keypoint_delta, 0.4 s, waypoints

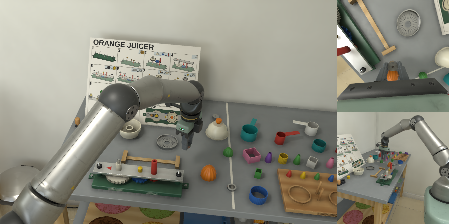R 116 888 1029, 1 100 1, 49 -1 87, 27. Base. Camera 990, 3 59 81, 100 -5 0

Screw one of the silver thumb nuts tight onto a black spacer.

R476495413520499501477500493 B500500500
